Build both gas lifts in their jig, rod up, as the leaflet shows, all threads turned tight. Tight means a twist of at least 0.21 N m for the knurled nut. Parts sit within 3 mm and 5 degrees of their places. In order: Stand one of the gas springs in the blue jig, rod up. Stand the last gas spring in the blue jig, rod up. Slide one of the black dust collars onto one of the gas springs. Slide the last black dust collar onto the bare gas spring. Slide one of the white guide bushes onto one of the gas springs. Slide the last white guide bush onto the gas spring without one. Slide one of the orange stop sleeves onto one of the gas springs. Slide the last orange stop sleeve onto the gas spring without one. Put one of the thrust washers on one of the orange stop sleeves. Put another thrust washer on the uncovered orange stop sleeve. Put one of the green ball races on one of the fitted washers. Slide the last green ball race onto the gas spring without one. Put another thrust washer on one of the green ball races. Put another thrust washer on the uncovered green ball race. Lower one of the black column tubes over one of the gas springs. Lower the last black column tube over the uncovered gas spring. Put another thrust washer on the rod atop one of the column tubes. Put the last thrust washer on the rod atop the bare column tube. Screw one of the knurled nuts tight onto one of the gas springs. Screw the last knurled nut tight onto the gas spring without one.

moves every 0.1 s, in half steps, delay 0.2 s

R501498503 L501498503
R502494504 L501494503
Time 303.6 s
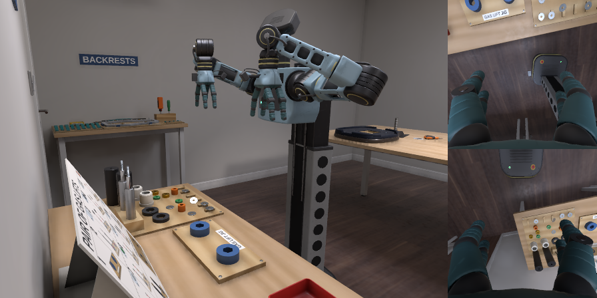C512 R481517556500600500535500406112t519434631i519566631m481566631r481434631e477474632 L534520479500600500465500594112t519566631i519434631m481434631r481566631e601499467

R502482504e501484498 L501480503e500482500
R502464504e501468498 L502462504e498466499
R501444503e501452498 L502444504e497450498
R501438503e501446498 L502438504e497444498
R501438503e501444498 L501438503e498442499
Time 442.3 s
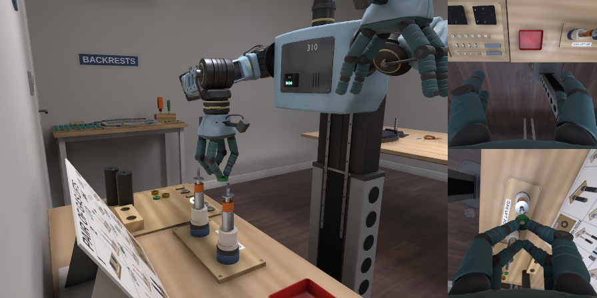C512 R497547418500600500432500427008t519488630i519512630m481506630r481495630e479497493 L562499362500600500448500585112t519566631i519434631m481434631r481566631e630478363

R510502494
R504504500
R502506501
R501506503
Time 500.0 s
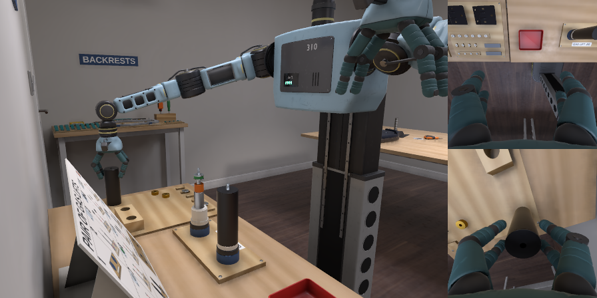C512 R402574500500600500402500479048t519469631i519533631m481533631r481466631e471497526 L562499363500600500448500585112t519566631i519434631m481434631r481566631e631478363

Rt500505500i500495500m500495500r500505500
Rt500505500i500495500m500495500r500505500
Rt500505500i500495500m500495500r500505500
Rt499500500i500495500m500500499r500505500
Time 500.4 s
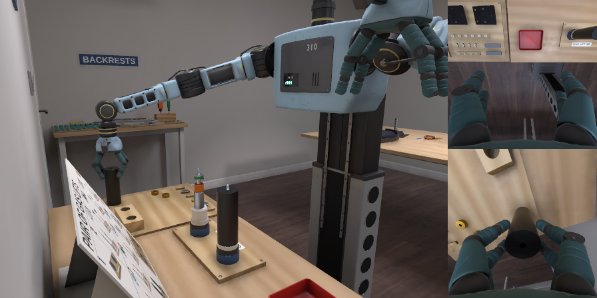C512 R402574500500600500402500479037t519475631i519528631m481528631r481472631e471497526 L562499363500600500448500585112t519566631i519434631m481434631r481566631e630478363

Rt500504499i500493498m500492498r500507498
Rt500515495i500478492m500476492r500522492
Rt500524490i500465483m500463484r500535484
Rt500526488i500462480m500461480r500538480
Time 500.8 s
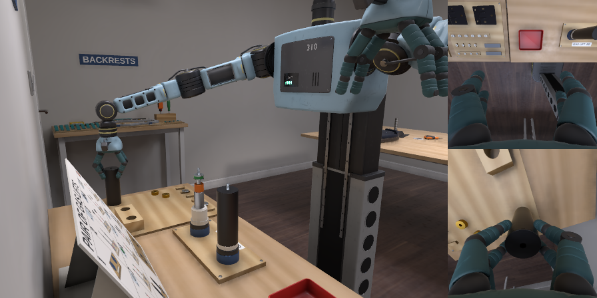C512 R402574500500600500402500479033t519476631i519525632m481527631r481475631e471497526 L562499363500600500448500585112t519566631i519434631m481434631r481566631e630478363

R503496502
R503490502
R502482501t498522490
R502476501
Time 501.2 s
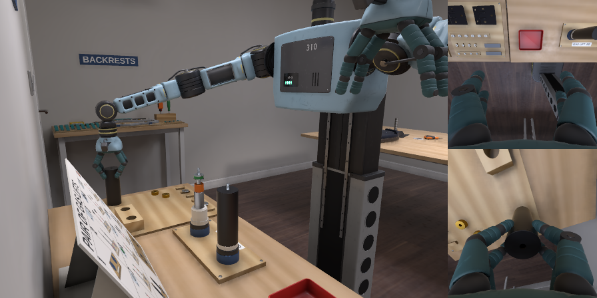C512 R402574500500600500402500479026t520480630i519522631m481524631r481477631e471497526 L562499363500600500448500585112t519566631i519434631m481434631r481566631e630478363

R504472500
R504478500
R504482500
hold
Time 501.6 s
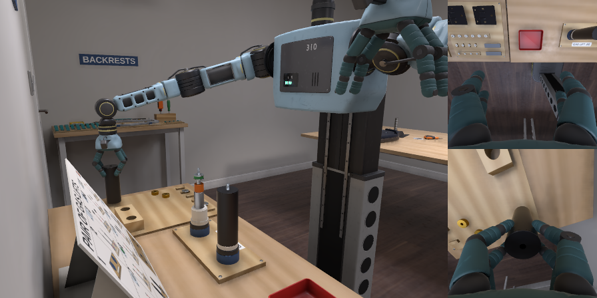C512 R401572500500600500402500479025t520481629i519522630m481524631r481477631e470496528 L562499363500600500448500585112t519566631i519434631m481434631r481566631e631478363

hold
hold
hold
R522486490
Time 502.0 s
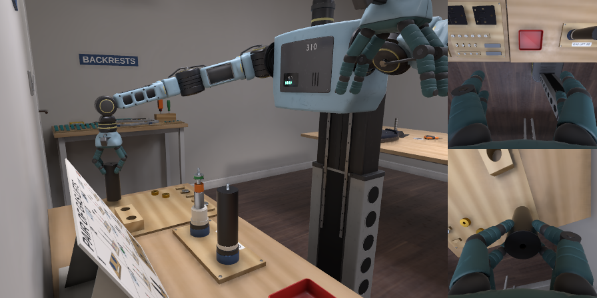C512 R402570500500600500402500479025t520481629i519522630m481524631r481477631e470495529 L562499363500600500448500585112t519566631i519434631m481434631r481566631e631478363

R544472477e500480551
R573456462
R596444452
R610436444
R614434440
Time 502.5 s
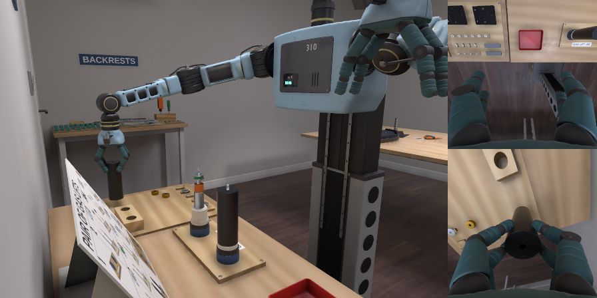C512 R405568498500600500402500479025t520481629i519522630m481524631r481477631e470493536 L562499363500600500448500585112t519566631i519434631m481434631r481566631e630478363

R615432435
R615434435
R614432437501500498500e499478506
R614432437e497478498
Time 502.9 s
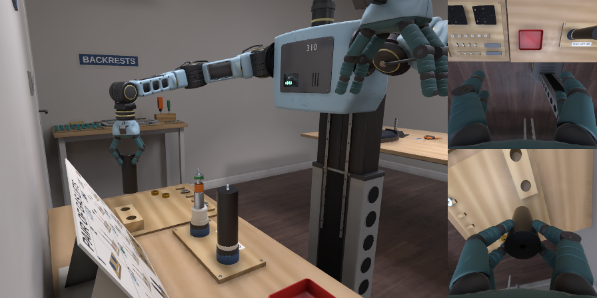C512 R423557488499600500402499479025t520481629i519522630m481524631r481477631e472489546 L562499363500600500448500585112t519566631i519434631m481434631r481566631e630478363

R614432437e494480490
R615434438e492482482
R615434438e490482473
R614434437501500498500
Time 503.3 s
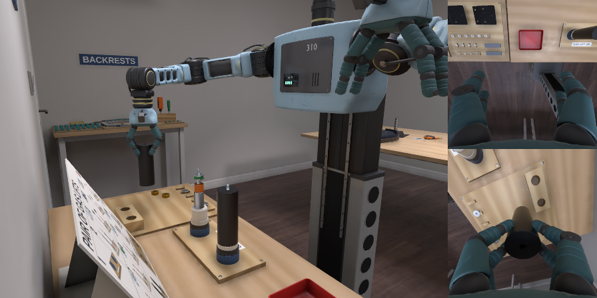C512 R441547477499600501402499479025t520481629i519522630m481524631r481477631e472485547 L562499363500600500448500585112t519566631i519434631m481434631r481566631e630478363

R614432437
R614432437
R614432437
R612434441t498521491i501464481m501462480r501537480
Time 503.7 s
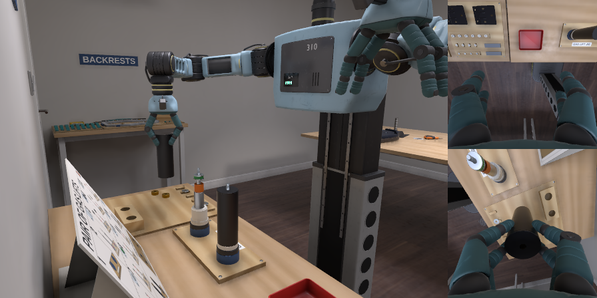C512 R456538468499600501402499479025t520481629i519522630m481524631r481477631e470483542 L562499363500600500448500585112t519566631i519434631m481434631r481566631e630478363

R598442449i501464480m501462480r501538480
R578454458500500500500i501464481m501462480r501538480
R550470474i501464481m501462480r501538480
Ri501464481m501462480r501538480e497488477
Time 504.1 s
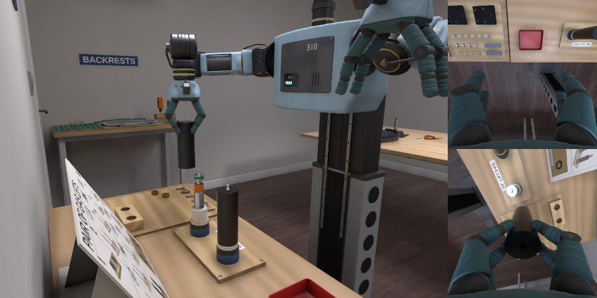C512 R475527457499600501402500479025t520481629i519522630m481524631r481477631e468480532 L562499362500600500448500585112t519566631i519434631m481434631r481566631e630478363

R510492499i501464481m501462480r501538480
Ri501464481m501462480r501538480
Ri501464481m501462480r501538480
Ri501464481m501462480r501538480
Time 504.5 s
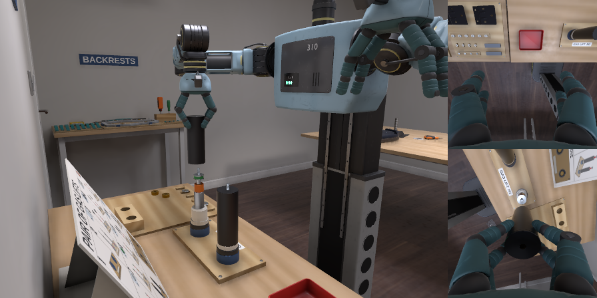C512 R481524454499600502402499479025t520481629i519522630m481524631r481477631e468478528 L562499362500600500448500585112t519566631i519434631m481434631r481566631e630478363

Ri501464481m501462480r501538480
Ri502464481m501462480r501538480
R500498504i502464481m502462480r502538480
Ri502464481m502462480r502538480
Ri502464481m502462480r502538480
Ri502464481m502462480r502538480
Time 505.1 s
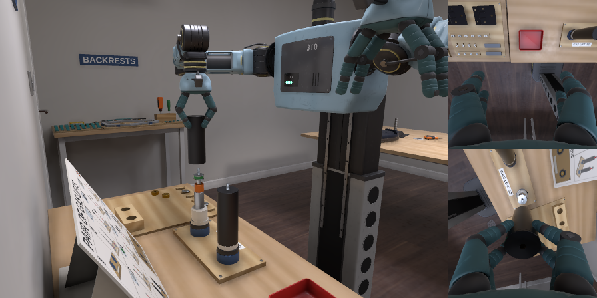C512 R481524454499600502402500479025t520481629i519522630m481524631r481477631e468478528 L562499362500600500448500585112t519566631i519434631m481434631r481566631e630478363

Ri502464481m502461480r502538480
Ri502464481m502461480r502538480
Rt498521492i502464481m502462480r502538480
R504496493i502464481m502462480r502538480
R507498476i502464480m502462479r502538479
R509498461502500501500t498521491i502464480m502462479r502538479
R512500452i502464481m502462480r502538479
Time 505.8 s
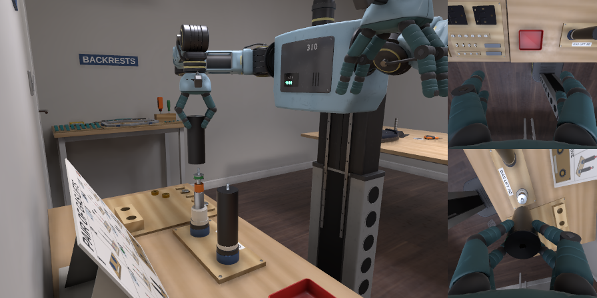C512 R481524454499600502402500479025t520480630i519522630m481524631r481477631e468478528 L562499362500600500448500585112t519566631i519434631m481434631r481566631e630478363

R510502455i502464481m502462480r502538479
R510506467i502464481m502462480r502538479
R506520482i502464481m502462480r502538479
R504542493i502464481m502462480r502538479
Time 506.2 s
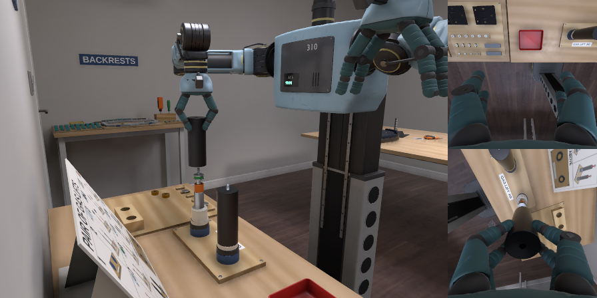C512 R483524447499600503402500479025t520480630i519522630m481524631r481477631e468478520 L562499362500600500448500585112t519566631i519434631m481434631r481566631e630478363

R502566501i502464481m502462480r502538479
R501582503i502464481m502462480r502538479
R501590503i502464481m502462480r502538479e503534499
R501594503i502464481m502462480r502538479
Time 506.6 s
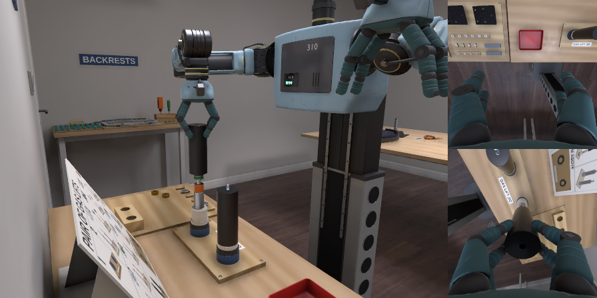C512 R483530444499600503402500479025t520480630i519522630m481524631r481477631e468481517 L562499363500600500448500585112t519566631i519434631m481434631r481566631e630478363

R502588504i502464481m502462480r502538479
R502574504i502464481m502462480r502538479
R502552504i502464481m502462480r502538479
R502530504i502464481m502462480r502538479
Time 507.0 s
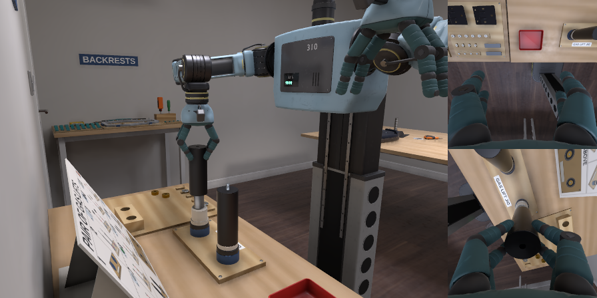C512 R483545444499600503402500479025t520480630i519522630m481524631r481477631e469487518 L562499362500600500448500585112t519566631i519434631m481434631r481566631e630478363

Ri502464481m502462480r502538479
Ri502464481m502462480r502538479
Ri502464481m502462480r502538479
Ri502464481m502462480r502538479
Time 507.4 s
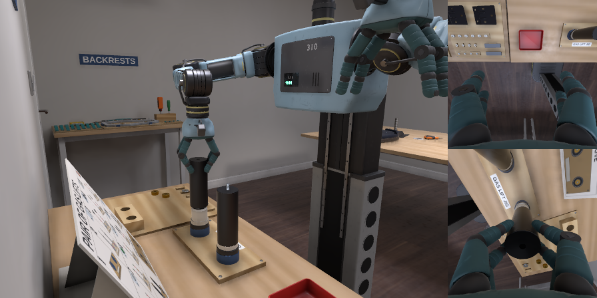C512 R483552444499600503402500479025t520480630i519522630m481524631r481477631e469490518 L562499362500600500448500585112t519566631i519434631m481434631r481566631e630478363

Ri502464481m502462480r502538479
R500498504i502464481m502462480r502538479
R498502503499500497500i502464481m502462480r502538479
R498510503i502464481m502462480r502538479
R501518503i502464481m502462480r502538479
R501524503i503464481m503462480r502538479
R502524504i503464481m503462480r502538479
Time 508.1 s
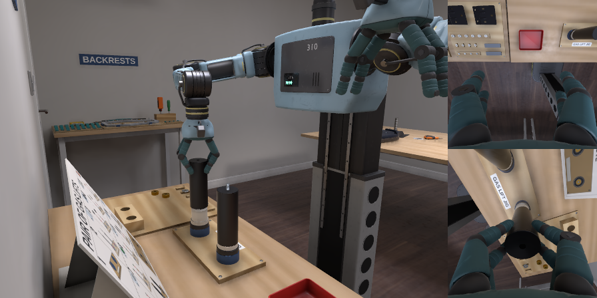C512 R483553444500600502402500479025t520480630i519522630m481524631r481477631e469490518 L562499362500600500448500585112t519566631i519434631m481434631r481566631e630478363

R501516503i503464481m503462480r503538479
Ri503464481m503462480r503538479
R501510503i503464481m503462480r503538479
Rt498521492i503464481m503462480r503538479
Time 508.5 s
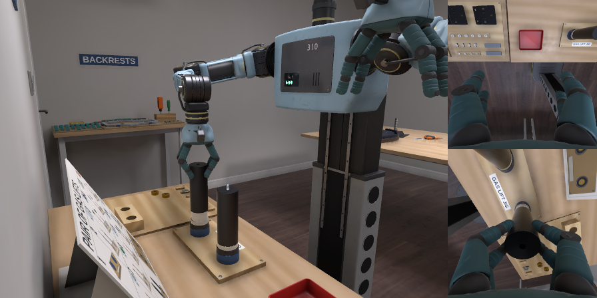C512 R483556444500600502402501479025t520480630i519522630m481524631r481477631e470492518 L562499363500600500448500585112t519566631i519434631m481434631r481566631e630478363

Ri503464481m503462480r503538479
Ri503464481m503462480r503538479
R500510504i503464481m503462480r503538479
R501512505498500499500i503464481m503462480r503538479
R500518507i503464481m503462480r503538479
R501524505i503464481m503462480r503538479
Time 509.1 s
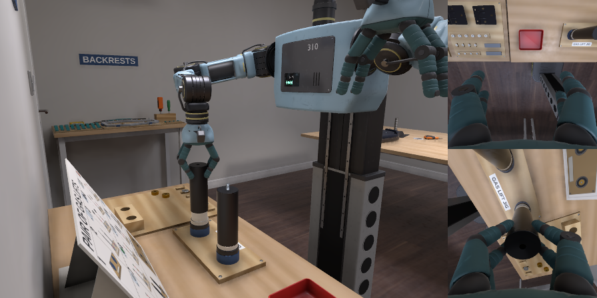C512 R483556444500600502402500479025t520480630i519522630m481524631r481477631e470492518 L562499362500600500448500585112t519566631i519434631m481434631r481566631e630478363

R500526504i503464481m503462480r503538479
R500522504500500500500i503464481m503462480r503538479
Rt499523490m500463481r500537481
hold
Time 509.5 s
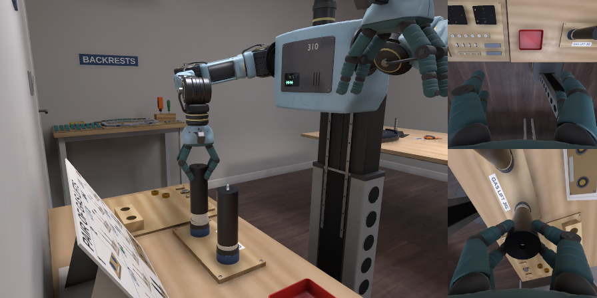C512 R483557444500600501402500479025t520480630i519522630m481524630r481477631e470493518 L562499363500600500448500585112t519566631i519434631m481434631r481566631e630478363

hold
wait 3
R500520504498500499500
R501524505
R501532505
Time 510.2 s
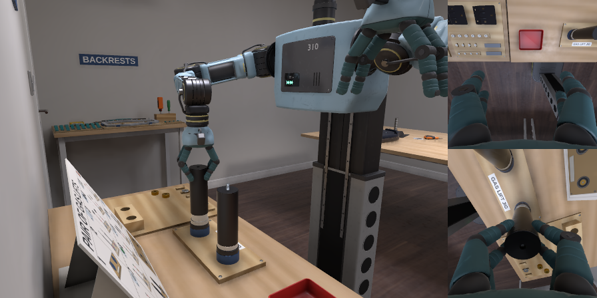C512 R483557444500600501402500479025t520481630i519522630m481524630r481477631e470493518 L562499362500600500448500585112t519566631i519434631m481434631r481566631e630478363

R501538505
R500544504
R500542504
R500534504
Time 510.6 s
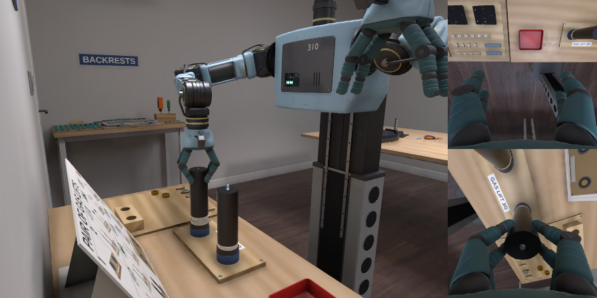C512 R483560444500600501402500479025t520481630i519522630m481524630r481477631e470494518 L562499363500600500448500585112t519566631i519434631m481434631r481566631e630478363

hold
R501512505
R501502505e498494499
R501500505
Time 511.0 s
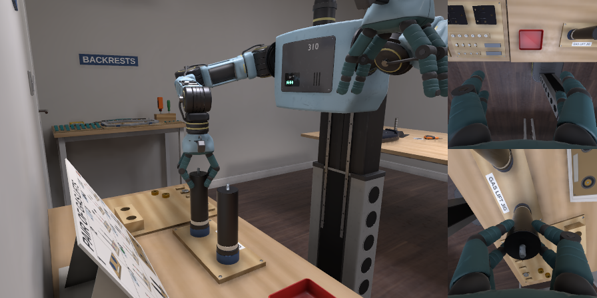C512 R483562444500600500402500479025t520481629i519522630m481524630r481477631e470495518 L562499363500600500448500585112t519566631i519434631m481434631r481566631e630478363

hold
R501500505
hold
hold
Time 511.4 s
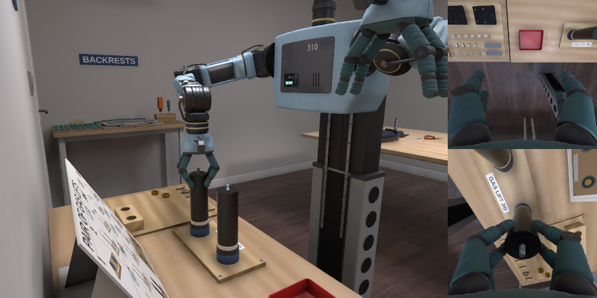C512 R483562444500600501402500479025t520481630i519522630m481524630r481477631e470494518 L562499362500600500448500585112t519566631i519434631m481434631r481566631e630478363

hold
hold
hold
R501504503t499512496i500480493m500480493r500520493
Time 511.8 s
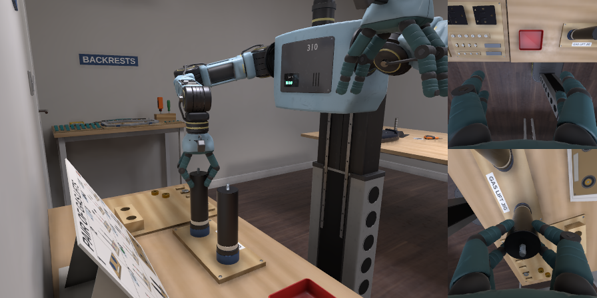C512 R483562444500600501402500479025t520481630i519522630m481524630r481477631e470494518 L562499362500600500448500585112t519566631i519434631m481434631r481566631e630478363

Rt500501500i500499500m500499500r500499500
Rt500498500i500502500m500502500r500498500
Rt500496500i500504500m500504500r500496500
Rt499488500i500510500m500510500r500490500
R500502504t499484501i500513500m500513500r500487500
Rt498487501m500508500r500492500
Rt499495500i500505500m500503500
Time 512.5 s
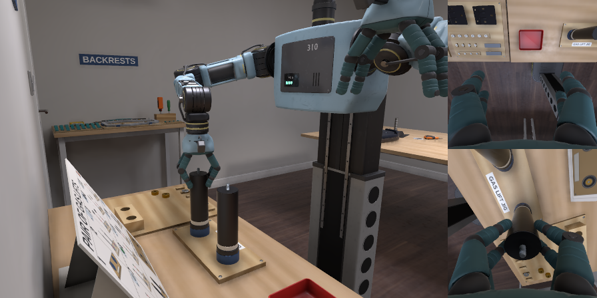C512 R483562444500600501402501479036t520475630i519527631m481529631r481471631e470494518 L562499362500600500448500585112t519566631i519434631m481434631r481566631e630478363

Rt499500500m500499500
hold
R501484503
R501458503
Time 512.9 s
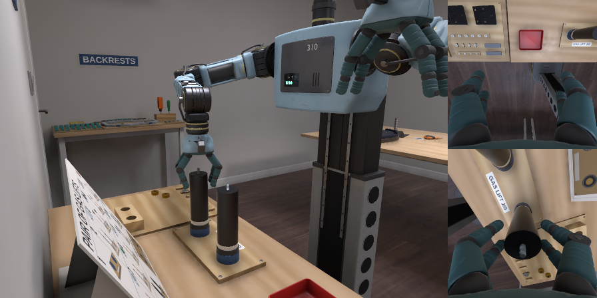C512 R483562444500600501402501479056t519464631i519536631m481537631r481464631e470494519 L562499362500600500448500585112t519566631i519434631m481434631r481566631e630478363

R501432517499506502500
R502418540500516500500
R502440571500528500500
R505488598500540500500
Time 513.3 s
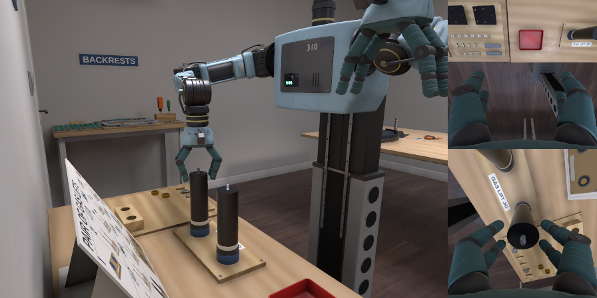C512 R483556445500600500402500481056t519464631i519536631m481536631r481464631e470492519 L562499362500600500448500585112t519566631i519434631m481434631r481566631e630478363

R505538614500546500500
R505576617500548500500e519518606
R505594617501548498500
R507602613501546498500
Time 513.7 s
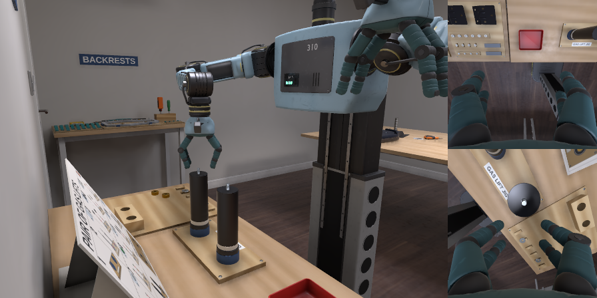C512 R484553457500600500400500498056t519464631i519536631m481536631r481464631e470491533 L562499362500600500448500585112t519566631i519434631m481434631r481566631e630478363

R507604613501546498500
R507604613500546500500
R507602611500546500500
R507602611502544501500
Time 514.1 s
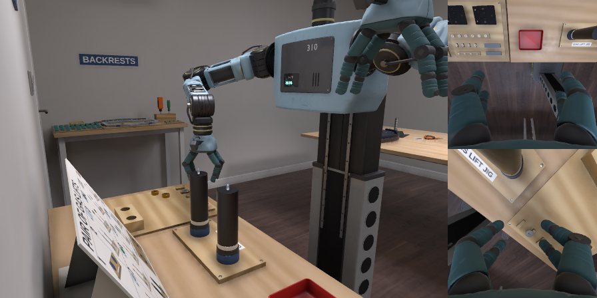C512 R485570477501600500404501527056t519464631i519536631m481536631r481464631e474494549 L562499363500600500448500585112t519566631i519434631m481434631r481566631e630478363

R506596596502540501500
R504588576500530500500
R503566550500520500500
R503540527
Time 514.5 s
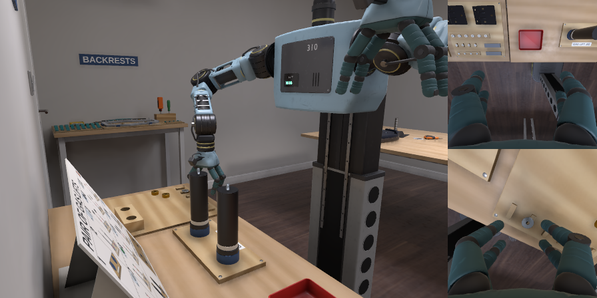C512 R485586494500600500413500549056t519464631i519536631m481536631r481464631e481496561 L562499363500600500448500585112t519566631i519434631m481434631r481566631e630478363

hold
hold
hold
hold
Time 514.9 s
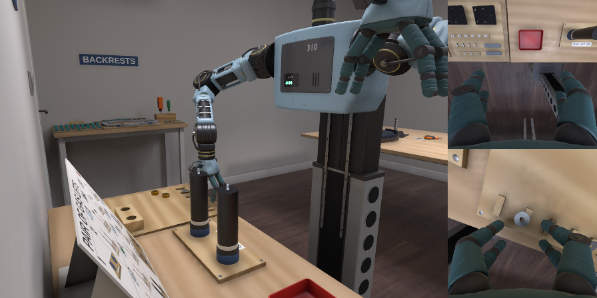C512 R486593498501600500416501555056t519464631i519536631m481536631r481464631e483498564 L562499363500600500448500585112t519566631i519434631m481434631r481566631e630478363

R500508500t500505500i500495500m500495500r500505500
R501516498e493502489
R501520498t500505500i500495500m500495500r500505500
R500516500t500505500i500495500m500495500r500505500
R502510501t500505500i500495500m500495500r500505500
Rt500505500i500495500m500495500r500505500
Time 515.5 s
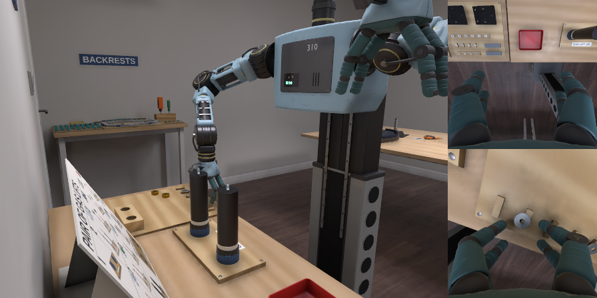C512 R486595498501600500416500555047t519469631i519532631m481532631r481468631e483498562 L562499363500600500448500585112t519566631i519434631m481434631r481566631e630478363

Rt500505500i500495500m500495500r500505500
Rt500504500i500495500m500495500r500505500
Rt500504500i500495500m500495500r500505500
Rt500504500i500495500m500495500r500505500
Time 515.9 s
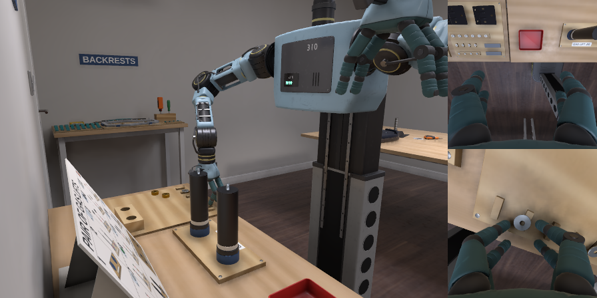C512 R486597498501600500416500555036t519475631i519527631m481527631r481473631e482499562 L562499363500600500448500585112t519566631i519434631m481434631r481566631e630478363

Rt500504500i500495500m500495500r500505500
Rt500504500i500495500m500495500r500505500
Rt500504500i500495500m500495500r500504500
Rt500504500i500495500m500495500r500504500
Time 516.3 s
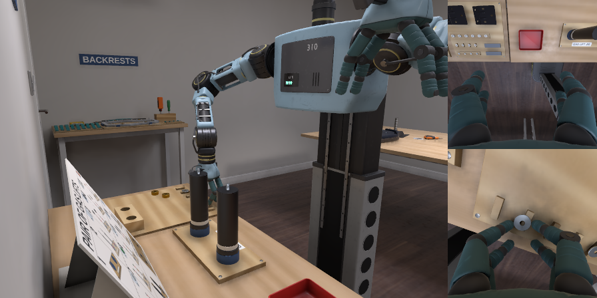C512 R486597498501600500416500555025t519480631i519521631m481521631r481479631e482499562 L562499363500600500448500585112t519566631i519434631m481434631r481566631e630478363

Rt500504500i500495500m500495500r500504500
Rt500499500i500501500m500495500r500504500
Ri500501500m500495500r500504500
Rm500495500r500504500
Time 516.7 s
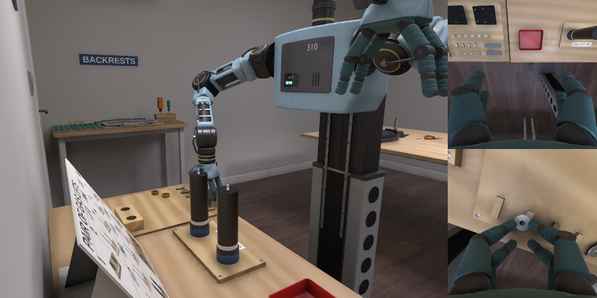C512 R486597498501600500416500555017t519484631i519517631m481515631r481483631e482499562 L562499363500600500448500585112t519566631i519434631m481434631r481566631e630478363

Rm500495500r500504500
Rm500495500r500504500
Rm500495500r500504500
Rm500496500r500504500
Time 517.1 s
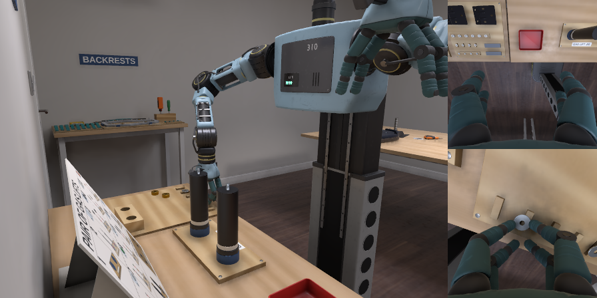C512 R486597498501600500416500555019t519482631i519518631m481510631r481488631e482499562 L562499363500600500448500585112t519566631i519434631m481434631r481566631e630478363

Rr500504500
Rt500503499i500495498m500496498r500504498
R502494501t500506498i500490497m500492496r500508496
R502488501
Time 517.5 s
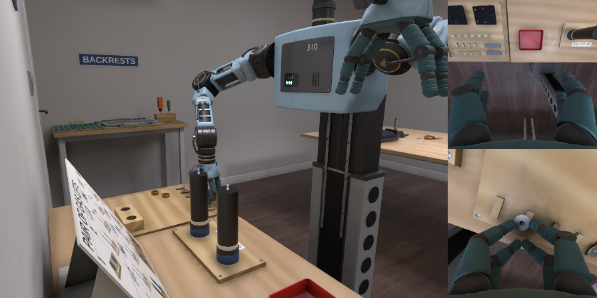C512 R486597498501600500416500555019t519482631i519518631m481506631r481492631e482499562 L562499363500600500448500585112t519566631i519434631m481434631r481566631e630478363

R502480501i500493498m500492496
R499478502t500503499i500495498m500490495r500509496
R499482502t500500502i500501503m500499501r500503501
Rt500500502i500501503
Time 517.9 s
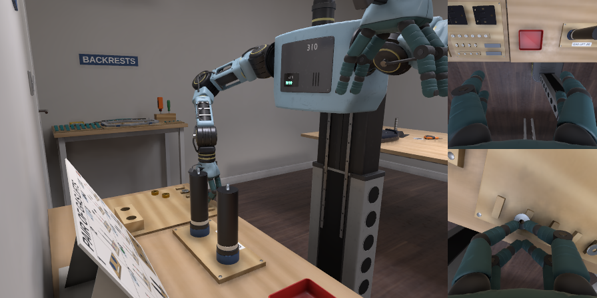C512 R486596498501600500416500555006t519488629i519510629m481505631r481493630e483498562 L562499363500600500448500585112t519566631i519434631m481434631r481566631e630478363

Rt500501502i500501502
R502498501t500503500i500497500m500498499
Rt500504500i500496500
Rt500505500i500496500
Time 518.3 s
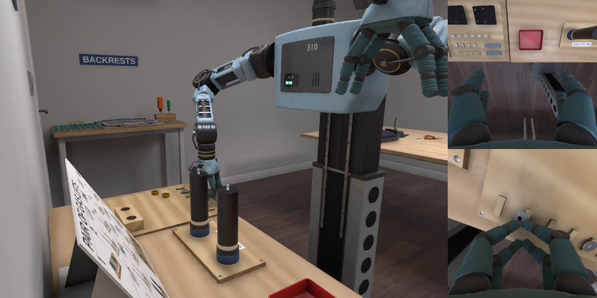C512 R486593498501600500416500555005t519488631i519509631m481506632r481493632e483497563 L562499363500600500448500585112t519566631i519434631m481434631r481566631e630478363

hold
Rt500504500i500498500
R502498501t500497501i500504501m500504500r500496500
R502496501t500484501i500516501m500517500r500484500
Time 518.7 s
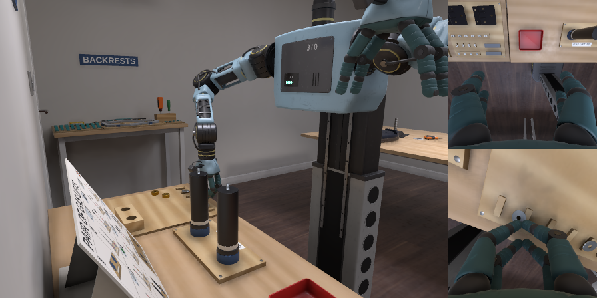C512 R486593498501600500416500555000t519492631i519506631m481507632r481493632e483497563 L562499363500600500448500585112t519566631i519434631m481434631r481566631e630478363

Rt500475499i500525499m500525499r500475499
Rt500477499i500523499m500523499r500477499
hold
hold
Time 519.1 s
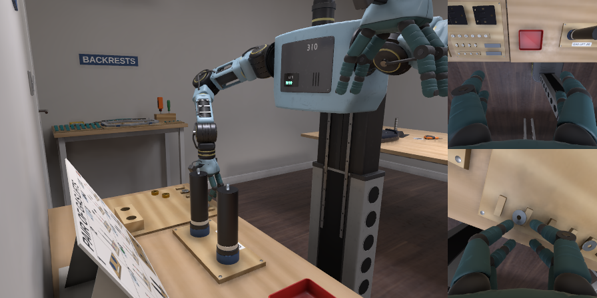C512 R486593498501600500416500555024t519479632i519519632m481519632r481481632e483497563 L562499363500600500448500585112t519566631i519434631m481434631r481566631e630478363

hold
hold
R504498500501508494500t500505500i500495500m500495500r500505500
R505496499505516484500
R508494495507526472500t500505500i500495500m500495500r500505500
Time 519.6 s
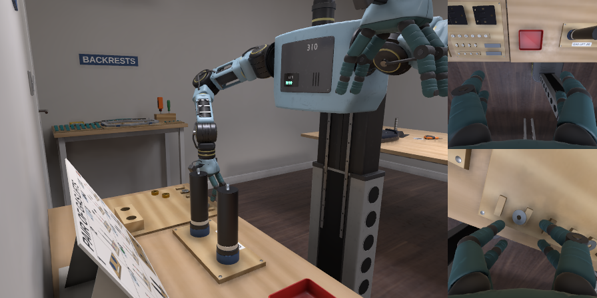C512 R486592498501600500416500555052t519466631i519534631m481534631r481466631e483497563 L562499363500600500448500585112t519566631i519434631m481434631r481566631e630478363

R507492492508532463500r500503499
R508492491505532464500t500506499i500492498m500492498r500509498
R507492492502526469500t500503499i500496499m500496499r500504499
R505494496502516480500t500507498i500490498m500490498r500510498
